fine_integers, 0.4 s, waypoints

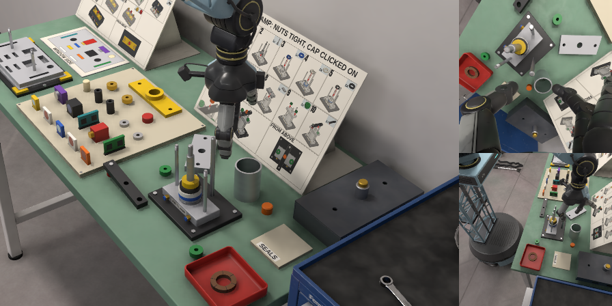R 707 -210 171, 1 -1 -100, 72 69 0, 66, tips 0 -46 176, 30 124 157, 0 44 178, -30 125 157. Base. Camera -7 -1116 981, 50 63 -60, 80 -60 4
70737,-20956,17132,12292,28778,-130,6581,0,-4561,17566,3034,12438,15725,0,4350,17787,-3034,12473,15692,0,0,0

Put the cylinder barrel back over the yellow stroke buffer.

75406,-22099,10753,11901,29066,42,6691,0,-4627,17570,3034,12454,15764,0,4398,17791,-3034,12436,15734,-20,-8,0
